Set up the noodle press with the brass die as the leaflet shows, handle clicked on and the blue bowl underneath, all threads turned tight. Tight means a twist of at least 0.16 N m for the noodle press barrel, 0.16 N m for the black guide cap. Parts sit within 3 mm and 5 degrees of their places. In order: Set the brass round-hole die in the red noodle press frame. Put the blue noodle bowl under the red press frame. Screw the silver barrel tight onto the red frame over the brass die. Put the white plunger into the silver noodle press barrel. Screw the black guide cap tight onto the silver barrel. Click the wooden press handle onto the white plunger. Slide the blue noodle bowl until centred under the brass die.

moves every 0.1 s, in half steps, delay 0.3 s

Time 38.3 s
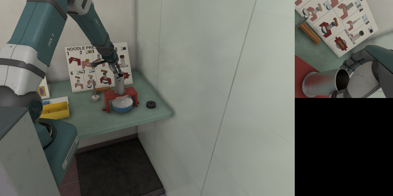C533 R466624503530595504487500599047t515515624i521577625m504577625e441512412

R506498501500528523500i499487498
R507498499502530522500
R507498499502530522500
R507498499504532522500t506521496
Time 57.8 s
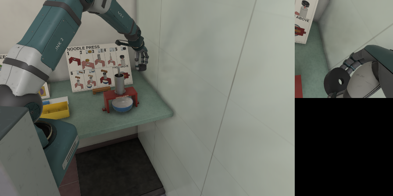C533 R495608508500600500542499591053t515511624i522579625m504579625e454515410

R408494486500486500500
R426508487498488501500
R450512491498492501500
R473508498
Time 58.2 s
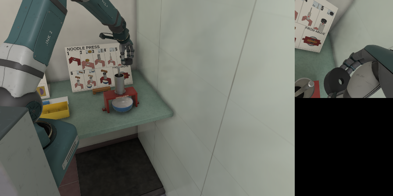C533 R475601505500600500533499595053t515511624i522579625m504579625e445506404

hold
hold
hold
R498508501
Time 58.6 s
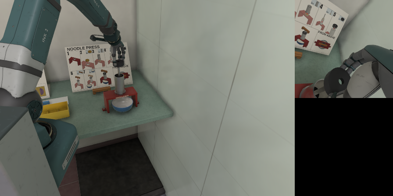C533 R466603503500600500528500596053t515511624i522579625m504579625e441503403

R498518501
R500522500
R500524500
R500532500
R500540500
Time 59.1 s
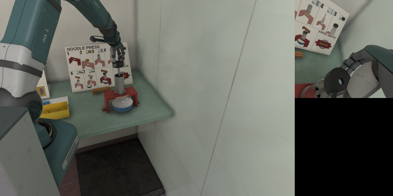C533 R466605503500600500528500596053t515511624i522579625m504579625e441504404

R500542500
R500540500
R500532500
R500524500
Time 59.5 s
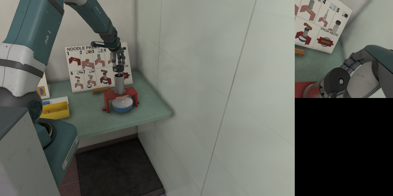C533 R466612504500600500528500596053t515511624i522579625m504579625e442507407

R500512500
hold
hold
hold
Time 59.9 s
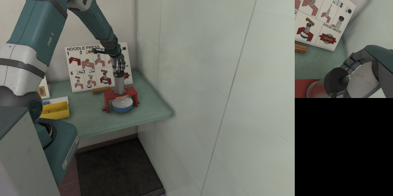C533 R466619504500600500528500596053t515511624i522579625m504579625e443510410

R501502502t500513499i499492499m501496499
R498504507t500504500i500497500m500498500
R483504524500496500500t500499500i500501500m500501500
R469504542500492500500t501498500i500504500m500504500
R474502558t501498500i500507500m500506500
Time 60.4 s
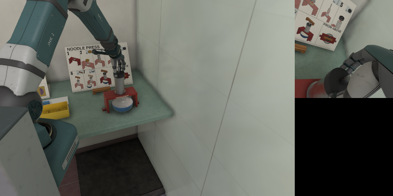C533 R466619504500600500528500596053t515511624i522579625m504579625e443510410

R491502563500496500500t500498500i500510500m500509500
R513502559
R530500548502502499500t496502500
R545500531503506500500t492503500m500502500
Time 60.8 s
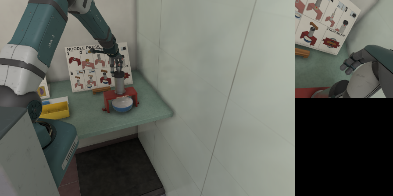C533 R461620511500600499525501597065t517502624i522582625m504582625e441514414

R554502511503508500500t489502500i499501500
R553502487502508499500t488499500
R544504468500506500500t489494500
R529504452500506500500t493490499
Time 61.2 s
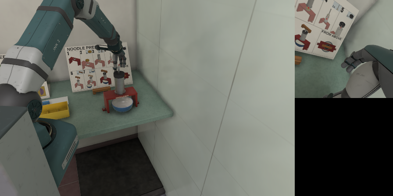C533 R467620521500600500526501596069t523505624i522589625m504589625e444521419

R511502446t498489499
R489502447t502489499
R470500455500498500500t505491500
R453500473500494500500t507494500
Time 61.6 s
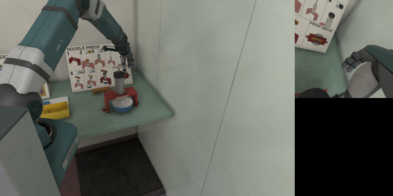C533 R477620516499600500532500595065t508509625i521589625m504589625e448520417

R447500491500492500500t509498500
R449500512500490500500t509501501
R457500529500492500500t507504501
R470502543500494500500t504505501
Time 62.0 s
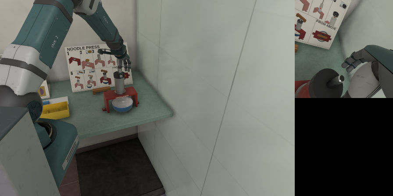C533 R471621507500600500530500595077t508497623i521589625m504589625e445513412

R488502550500496500500t502507501
R509500551500500500500t500507500
R529500543500502500500t498508500
R544502527500506500500t496506500
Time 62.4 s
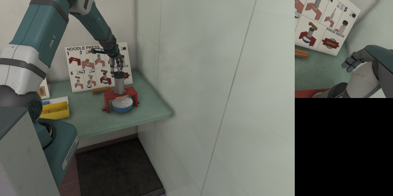C533 R462621512500600500524500597077t518497624i521589625m504589625e442515415

R555502508500508500500t493504500
R556502487500508500500t492500500
R547502469500508500500t491496500
R529504452500506500500t492492500
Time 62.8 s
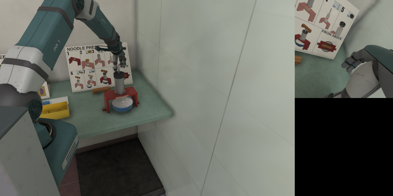C533 R467621521500600500526500597068t522506624i521589625m504589625e444522420

R510504444502504499500t495490500
R489504443t500488500
R472502451500498500500t504488499
R455502469498494501500t508491500
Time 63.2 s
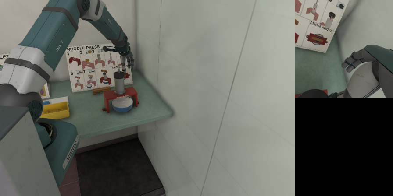C533 R477621516500600500532500595062t511512624i521589625m504589625e448520417

R444502490499490498500t511495500
R443500511499482496500t511499501
R448500528500476490500t509503501
R454500536499474488500t505505501
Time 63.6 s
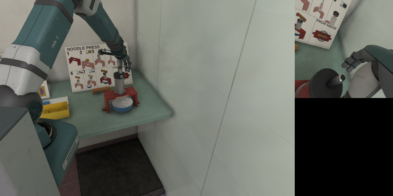C533 R471621507500600500530500595076t507498623i521589625m504589625e445514413

R465500530499476488500t502506500
R474500500500478487500t498506500
R485500468500482487500t497504500
R508498461499484486500
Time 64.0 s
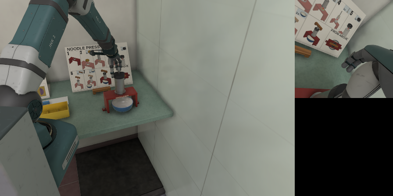C533 R460621512507600500514499599076t518498624i521589625m504589625e441515415

R528502468499486483500t498501500
R536504475499486483500t499501500
R534504476499488486500
R523502484498492491500
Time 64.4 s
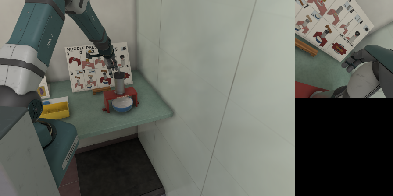C533 R458621508517599501499499600071t516503624i521589625m504589625e439512413

hold
hold
R500500500500500500500
Rt500506500i500496500m500495500
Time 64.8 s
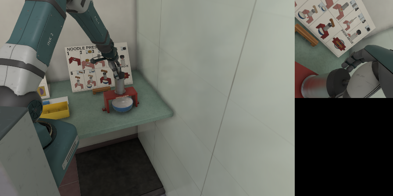C533 R465622503527596503491500600070t515504624i521589625m504589625e441511411

hold
Rt500506500i500496500m500495500
Rt500505500i500495500m500495500
Rt499500500i500495500m500495500
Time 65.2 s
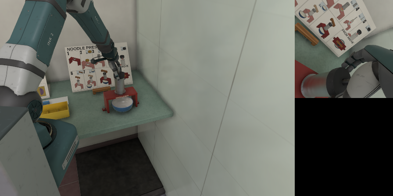C533 R465622503527596502490500600068t515505624i521589625m504588625e441511411

Ri500495500m500495500
Ri500495500m500499500
Ri500495500m500501500
Rt500505500i500499500m500499500
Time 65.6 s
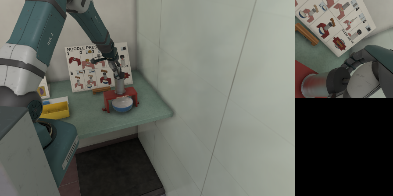C533 R465622503527596502490500600057t515510624i521582625m504582625e441511411

Rt501512499i500495499m500496499
Rt501519499i500490499m500493499
Rt501519498i500488498
R500498500501502502500t501520498i500487498m500492499
R503498500500512510500
R504498502499522518500
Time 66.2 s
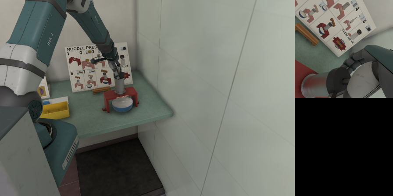C533 R465622503527596502490500600053t515511624i521580625m504580625e441511411

R506498501500528523500
R506498501502530522500
R507498499503532523500t504520498
R507498499504532522500
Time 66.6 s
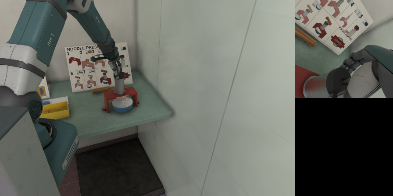C533 R465622503519598499502500600053t513511624i522579625m504580625e442511411

R506498498506532521500t506520498
R506498498506532521500
R506500498507532522500t508520497i498488498
R506500495509532521500
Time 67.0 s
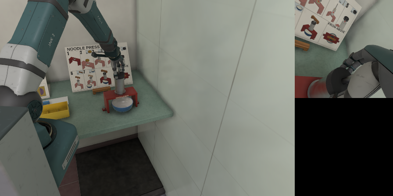C533 R466622504502600500525500597053t512511624i522579625m504580625e443511411

R506498495510530520500t510520497
R506500495512530519500
R508500494512530519500
R507500492512526519500
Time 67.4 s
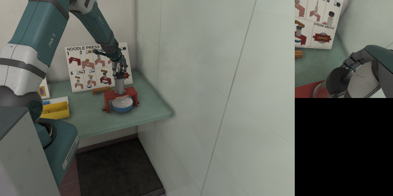C533 R466622504487599507547500588052t513512624i522579625m504580625e443511411

R507500492509518511500t505518498m500490498
R508500494
hold
hold
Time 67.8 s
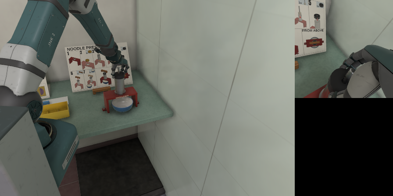C533 R465622504477595519563500578051t517514624i522578625m504582625e444510410

R508500491501506504500t501522496i498485497m500487497
R510502490506512508500t501524495i498484497
R511502489507514509500m500486497
R512500486506514508500
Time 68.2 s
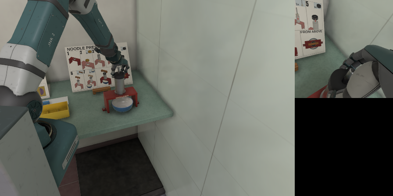C533 R465622504476595521564500577050t518514624i522578625m504581625e444510410

R512502486505510506500
R512502486504508505500
R512502486501508504500
R515502486501506504500
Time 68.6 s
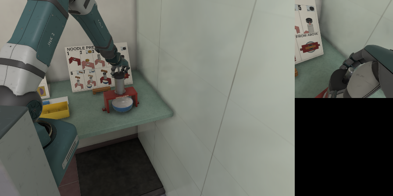C533 R465622504473592528570499571049t516515624i522577625m505582625e444510409

R500498497500500500500
R500498497
hold
hold
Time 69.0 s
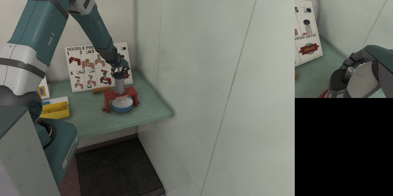C533 R465622504472591531572499569049t516515624i522577625m505582625e444510409

hold
R504498495t503518497i499487498m500488498
R504496495t501507499i500495499m500495499
Rt500499500i500501500m500501500
R504496495500500500500t500497500i500503500m500503500
